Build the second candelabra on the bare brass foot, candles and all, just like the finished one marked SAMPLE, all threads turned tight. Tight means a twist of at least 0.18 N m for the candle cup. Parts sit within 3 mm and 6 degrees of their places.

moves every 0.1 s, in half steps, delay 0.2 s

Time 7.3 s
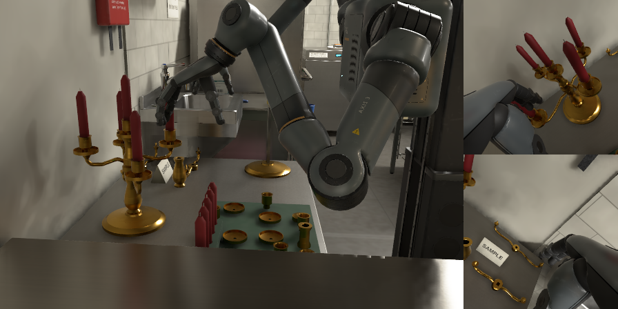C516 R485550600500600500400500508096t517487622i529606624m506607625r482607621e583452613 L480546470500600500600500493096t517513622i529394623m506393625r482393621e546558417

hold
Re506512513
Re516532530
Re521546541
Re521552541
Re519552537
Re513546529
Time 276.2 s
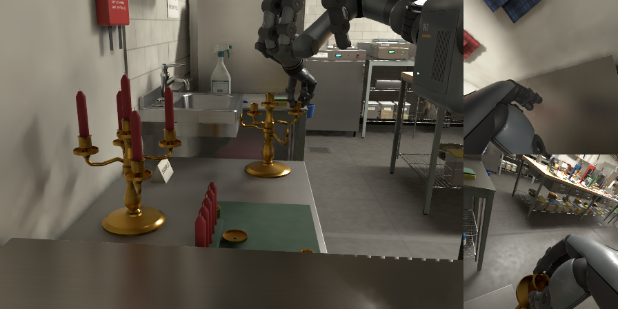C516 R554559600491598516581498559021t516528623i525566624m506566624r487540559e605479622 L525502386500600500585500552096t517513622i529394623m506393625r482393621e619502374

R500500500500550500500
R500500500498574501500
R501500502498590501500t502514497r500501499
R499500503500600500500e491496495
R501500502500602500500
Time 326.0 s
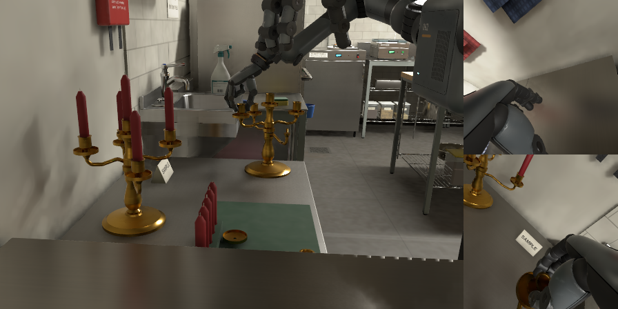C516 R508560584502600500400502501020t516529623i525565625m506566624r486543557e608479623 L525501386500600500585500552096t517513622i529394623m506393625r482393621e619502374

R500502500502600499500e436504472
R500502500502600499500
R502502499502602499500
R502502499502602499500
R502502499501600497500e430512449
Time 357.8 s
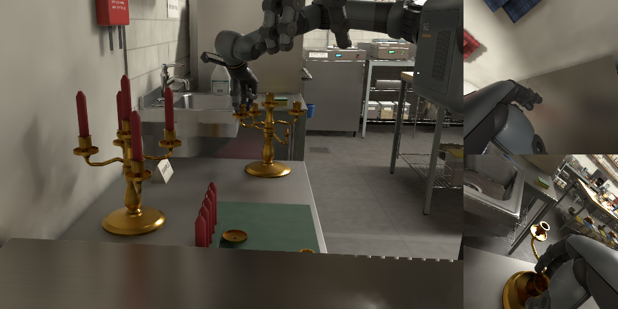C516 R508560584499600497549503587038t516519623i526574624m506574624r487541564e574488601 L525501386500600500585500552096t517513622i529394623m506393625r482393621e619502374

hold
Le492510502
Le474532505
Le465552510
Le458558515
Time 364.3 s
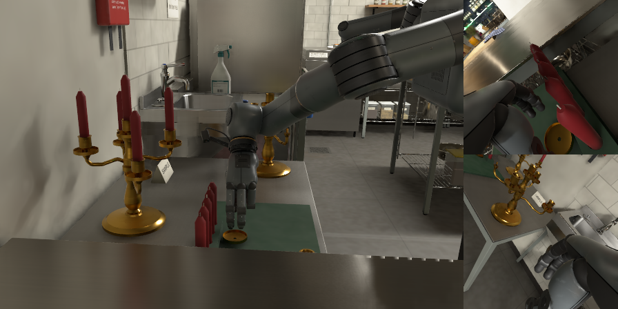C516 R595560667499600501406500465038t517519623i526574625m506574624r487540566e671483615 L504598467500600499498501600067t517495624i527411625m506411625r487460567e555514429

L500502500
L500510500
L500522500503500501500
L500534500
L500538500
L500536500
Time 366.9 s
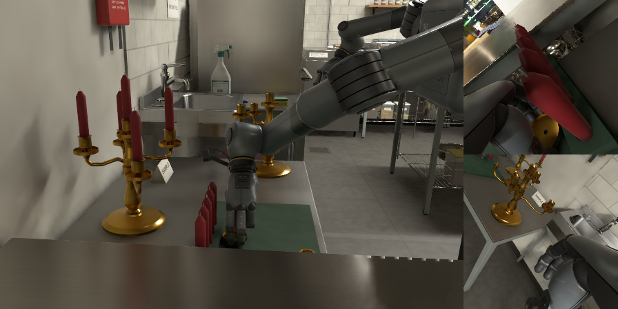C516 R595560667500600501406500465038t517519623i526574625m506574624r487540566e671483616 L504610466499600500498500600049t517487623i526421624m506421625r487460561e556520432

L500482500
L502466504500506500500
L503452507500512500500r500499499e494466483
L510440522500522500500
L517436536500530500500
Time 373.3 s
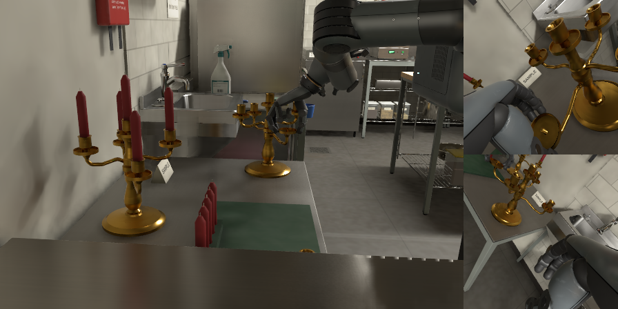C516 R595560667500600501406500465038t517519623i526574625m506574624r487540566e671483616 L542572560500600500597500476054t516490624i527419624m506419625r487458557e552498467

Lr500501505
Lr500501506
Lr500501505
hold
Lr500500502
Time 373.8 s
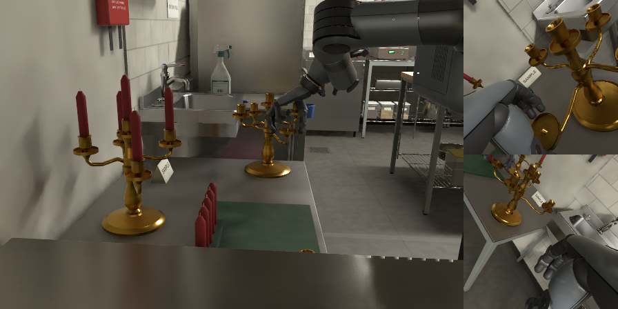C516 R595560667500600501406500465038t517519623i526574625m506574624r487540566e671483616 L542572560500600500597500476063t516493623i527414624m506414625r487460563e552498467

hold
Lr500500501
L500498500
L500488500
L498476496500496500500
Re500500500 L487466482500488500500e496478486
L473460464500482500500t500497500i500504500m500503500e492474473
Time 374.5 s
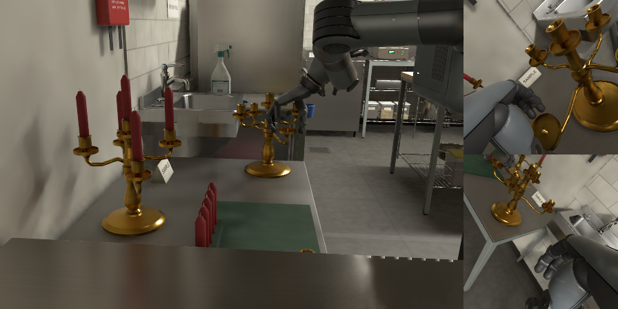C516 R595560667500600501406500465038t517519623i526574625m506574624r487540566e671483616 L542571561500600500597500476063t516493623i527414624m506414625r487460567e552498467

L456464443502478499500t500491500i499506500m500508500e489478452
Re500502500 L445474424500476500500t500489500m500507500e488484440
L442484412500474500500t500495500i500505500m500505500e492486431
L444490407500474500500t500497500i500505500m500504500
L450494406500474500500t501499500i500501500m500502500
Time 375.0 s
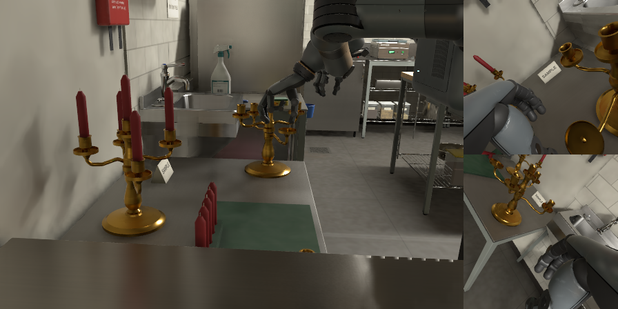C516 R595560667500600501406500465038t517519623i526574625m506574624r487540566e671484616 L531562546500600500600500495048t516485624i527419624m506421625r487460567e550492453

L455500402500474500500t501494499i500503500m500504499r500500498
L460504399500474500500t501500500i500501500m500501500r500499500e508492430
L468508398498476501500t500495500i500504500m500503500r500500499e511490429
L476510395498474501500t500501500i500501500m500499500r500500501e516498429
L482514394500474500500e520498429
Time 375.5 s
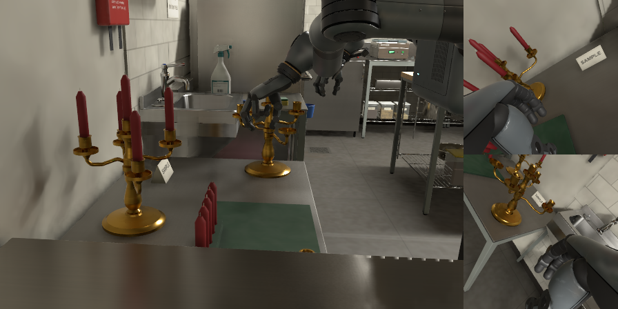C516 R595560667500600501406500465038t517519623i526574625m506574624r487540566e671483616 L519561520500600502598500520040t517482623i526424624m506425624r487459566e551490433

L491516394499474498500
L498516395500474500500
L507522396498474501500
L512522397498476501500e535498438
L519524399500476500500e541496435
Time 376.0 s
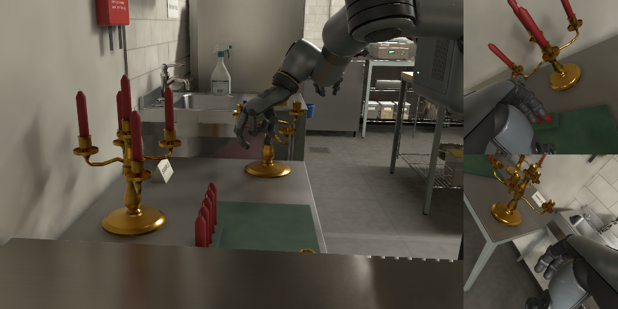C516 R595560667500600501406500465038t517519623i526574625m506574624r487540566e671483616 L516565491499600502590500543041t517482623i526425624m506424624r487460567e559491413

L527528402499476498500e543504441
L534532401499474498500e546502442
L538534405500476500500
L542536410498476501500
L548544412498476501500
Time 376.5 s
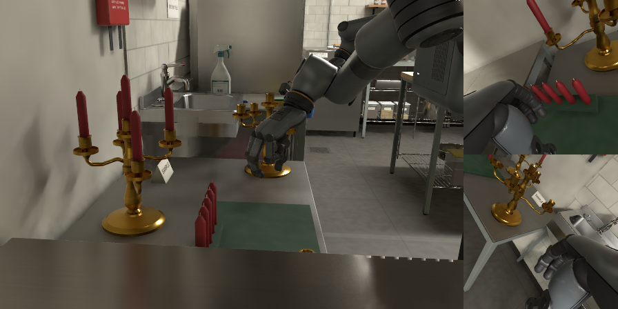C516 R595560667500600501406500465038t517519623i526574625m506574624r487540566e671483616 L523572463499600501578500563041t517482623i526425624m506424624r487460567e571491396

L548548418500476500500
L549554425500476500500
L540556440499480498500e526514484
L529554458500484500500e510512493
L516544477500488500500
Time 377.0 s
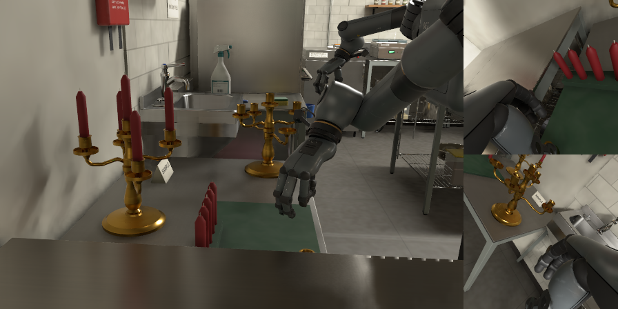C516 R595560667500600501406500465038t517519623i526574625m506574624r487540566e670483616 L534584442498600501564501577041t517482623i526425624m506424624r487460567e582494387

L508534490500492500500
L503518497500496500500
hold
hold
L499508503
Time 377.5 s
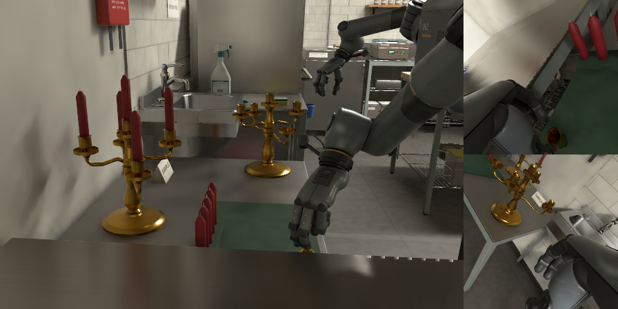C516 R595560667500600501406500465038t517519623i526574625m506574624r487540566e671483616 L539595436498600501556501583041t517482623i526425624m506424624r487460567e582497387

L499518503
L500528500499500498500
L500536500
L500536500
L500532500t500499500i500501500m500502500
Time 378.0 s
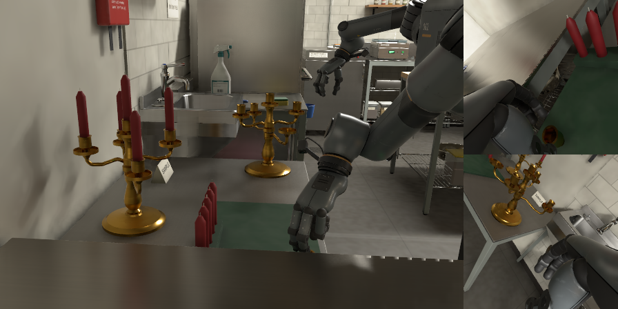C516 R595560667500600501406500465038t517519623i526574625m506574624r487540566e671483616 L539599436499600500556500583041t517482623i526425624m506424624r487460567e580501388

L499522498t500496500
L500516500t500499500
Lt500496500i500502500m500502500
L502502499t500501500i500501500m500500501
Lt500499500i500502500m500502500
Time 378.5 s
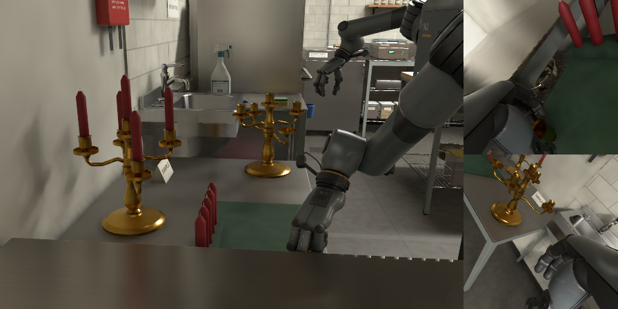C516 R595560667500600501406500465038t517519623i526574625m506574624r487540566e671483616 L539606436499600500556500583037t517480623i526426624m506426624r487460567e579505390

L500500500t500494500i499507500m500507500
Lt500489500i499511500m500512500
Lt500490500i499510500m500510500
L500500500t500499500i500501500m500501500
Lt501494498i500501499m500501498r500500498
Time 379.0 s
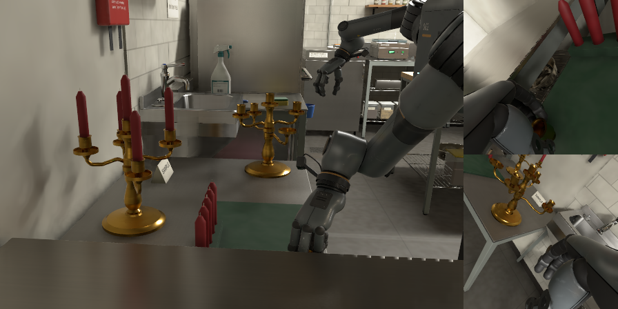C516 R595560667500600501406500465038t517519623i526574625m506574624r487540566e671483616 L539606436499600500556500583022t517473624i525434625m506435625r487460567e579505390

Lt501488496i500504498m500504497r500500497
Lr500500497
Lt501488497i499508498m500507498r500500497
Lr500500497
Lr500500497
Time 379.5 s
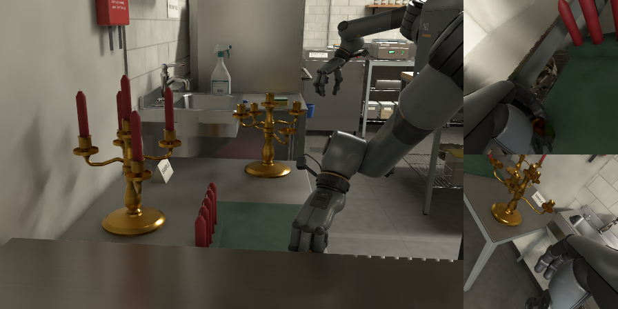C516 R595560667500600501406500465038t517519623i526574625m506574624r487540566e671483616 L539606436499600500556500583020t517471623i525434624m506434624r487460564e579505390

Lr500500497
hold
L500498500t501487497r500499497
L500490500
L500478500
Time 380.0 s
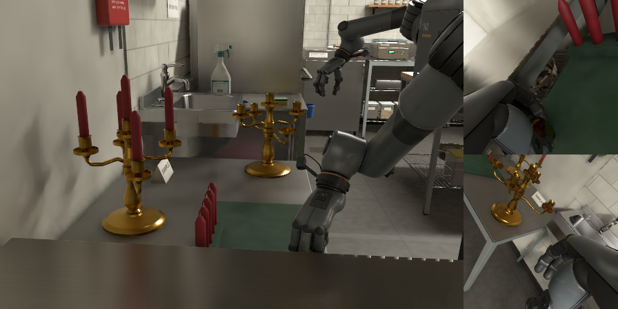C516 R595560667500600501406500465038t517519623i526574625m506574624r487540566e671483616 L539606436499600500556500583020t517472623i525435624m506435624r487460559e579505390

L498464505500504500500r500499499e503478497
L496452515500508500500e501472497
L487446534500514500500e495474503
L481444555500518500500e482482513
L477446574500520500500e465490525
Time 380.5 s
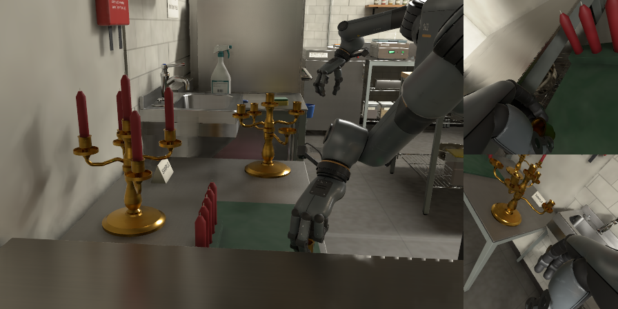C516 R595560667500600501406500465038t517519623i526574625m506574624r487540566e671483616 L538598439499600500559500581020t517472623i525435624m506435624r487458557e580499389

L475448584500522500500e458494533
L477454590500522500500e455496541
L479458593500522500500e452496549
L480460595500520500500e454500552
L483462598500520500500e452500559
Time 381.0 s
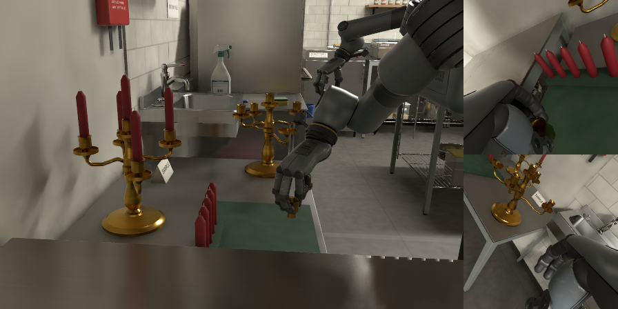C516 R595560667500600501406500465038t517519623i526574625m506574624r487540566e671483616 L532584460499600501574500567020t517472623i525435624m506435624r487458557e569497399

L487466596500520500500e459498559
L491466599501522502500e458498566
L494468597501522502500e462496566
L498468600502522499500e466494569
L501472598502520499500e468496570
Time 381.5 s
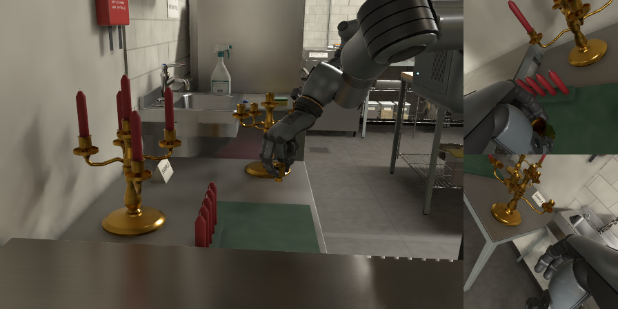C516 R595560667500600501406500465038t517519623i526574625m506574624r487540566e671483616 L528574487499600501586501552020t517472623i525435624m506435624r487458557e557496416

L504470599501520502500e474494573
L509472601501522502500e477496574
L512472602500522500500e482496576
L515476599500520500500e487496577
L519474599502522499500e492492574
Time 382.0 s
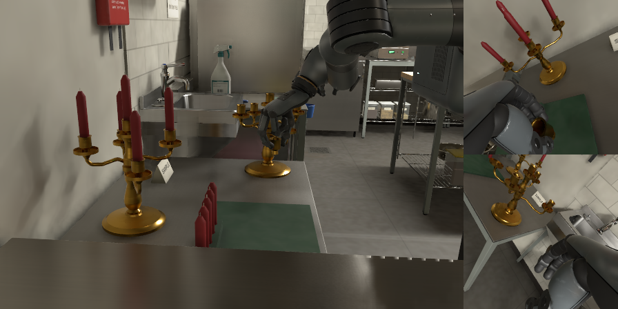C516 R595560667500600501406500465038t517519623i526574625m506574624r487540566e671483616 L529567512499600501593501536020t517472623i525435624m506435624r487458557e551495432

L523476597502522499500
L525478597503522501500
L529482597501522502500
L531482591501522502500e508492569
L530484579502522499500e512490559
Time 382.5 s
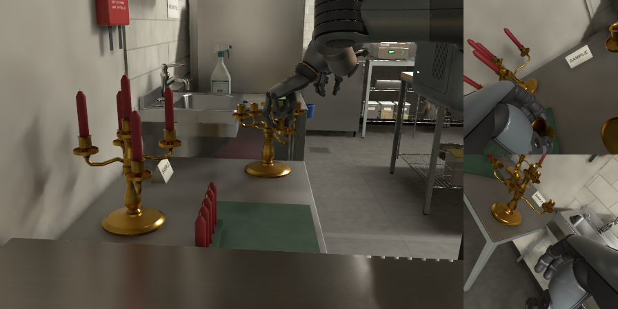C516 R595560667500600501406500465038t517519623i526574625m506574624r487540566e671483616 L535560542500600501599500514020t517472623i525435624m506435624r487458557e550495457

L525488563502520499500
L518492544501518502500
L513498527501514502500
L505502511502508499500
L501502502
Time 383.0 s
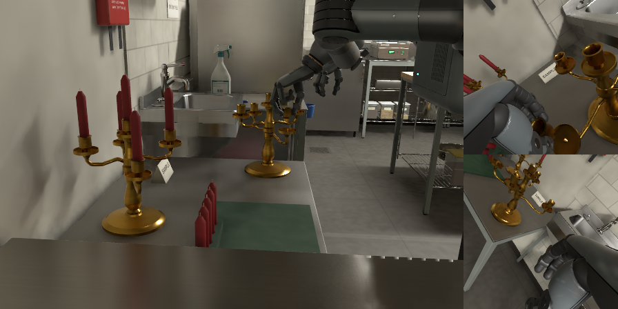C516 R595560668500600501406500465038t517519623i526574625m506574624r487540566e671484615 L541558559499600501600501497020t517472623i525435624m506435624r487458557e553493468

L500502500
L500502500
L500502500
L499502498
hold
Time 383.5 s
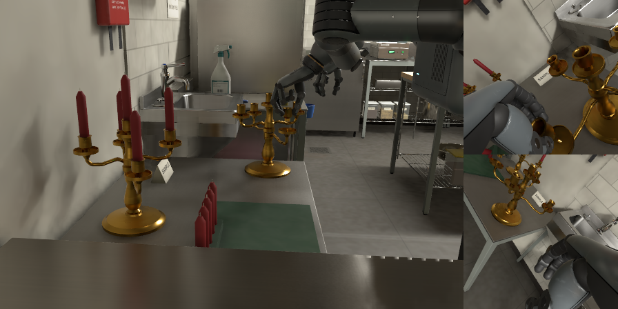C516 R595560667500600501406500465038t517519623i526574625m506574624r487540566e671484615 L542558561500600502600500493020t517472623i525435624m506435624r487458557e553494469

hold
hold
L502506499
L504516498498500501500
L504520498
L502520499
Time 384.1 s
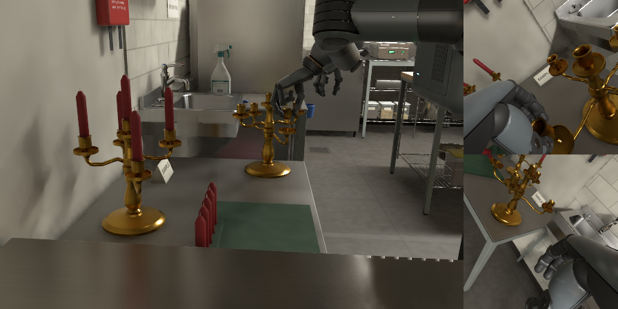C516 R595560667500600501406500465038t517519623i526574625m506574624r487540566e671484615 L542560561500600502600500493020t517472623i525435624m506435624r487458557e553495469

L502512499
hold
hold
hold
L500506500t503487496m500506498r500499500
L498512501502500499500
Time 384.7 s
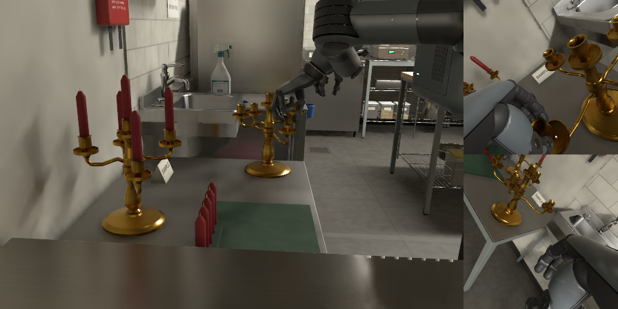C516 R595560667500600501406500465038t517519623i526574625m506574624r487540566e671484615 L542563560500600501600501493020t517472623i525435624m506435624r487458557e553496469

L498514501
L499514498
hold
L500502500
Lt500487497m500505498
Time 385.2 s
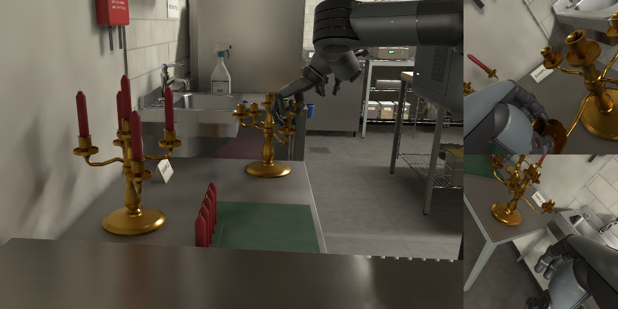C516 R595560667500600501406500465038t517519623i526574625m506574624r487540566e671484615 L542566561500600502600500493020t518472623i525435624m506435624r486457557e553498469

hold
L499502498500504500500
L499502498500526500500e493486481
L497502499500552500500
L497502497500576500500t501486496m500506498
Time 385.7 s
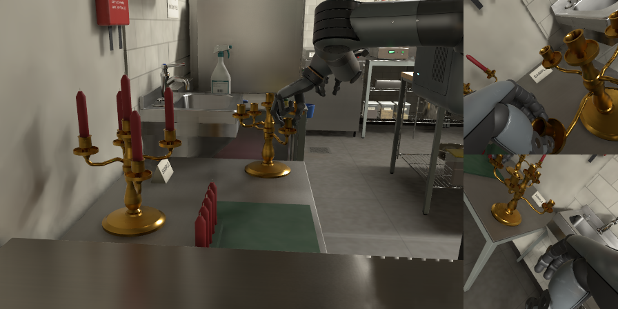C516 R595560668500600501406500465038t517519623i526574625m506574624r487540566e671483616 L542566561500600502599500485020t518472623i525435624m506435624r486457557e553497468

L495502498500594500500e487480429
L495502498500604500500
L495502498500604500500e496468449
L496502500502586499500
L496502500501568497500e506442504
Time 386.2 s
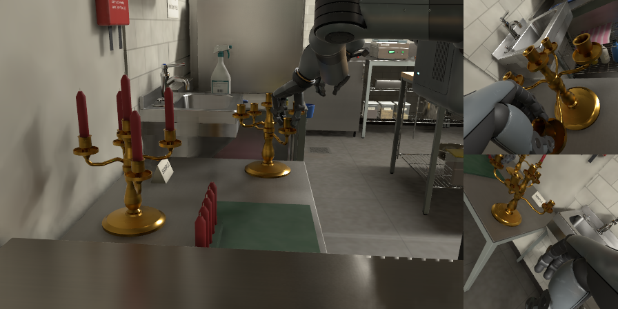C516 R595560667500600501406500465038t517519623i526574625m506574624r487540566e671483616 L542566560500600501562501422019t518472623i525435624m506436624r486457557e550492455

L496504500499560498500
L494502501500556500500
L494502501500552500500e506480523
L494502501500550500500
L496502502500550500500t499486496m500504499
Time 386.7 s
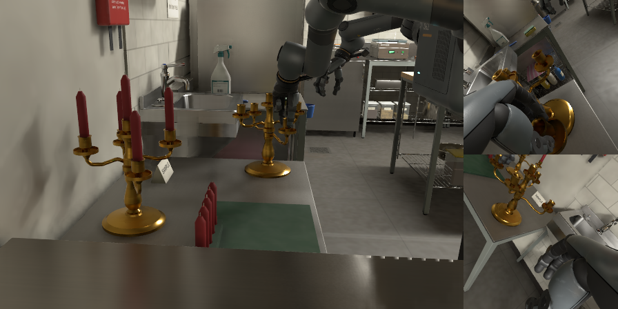C516 R595560667500600501406500465038t517519623i526574625m506574624r487540566e671483616 L542566561501600501506501400019t519472623i525435624m506436624r486457557e552479455

L495502503500552500500e493568499
L495502503500566500500
L495502504500584500500
L495502504499596498500e518562578
L495502504499598498500
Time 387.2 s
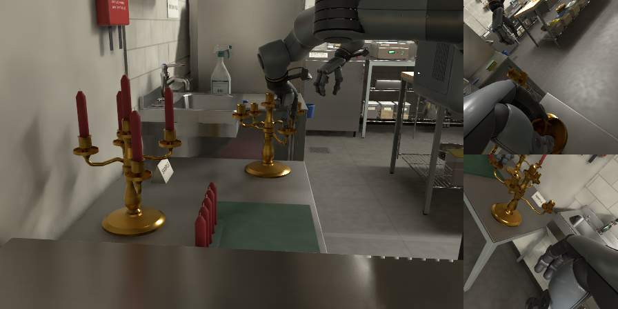C516 R595560667500600501406500465038t517519623i526574625m506574624r487540566e671483616 L541566560500600500446500416020t518472623i525434624m506436624r486457557e551497460

L497502503500586500500
L498502505500568500500
L498500505500544500500t498487496m500505498
L499500503
Le506492513
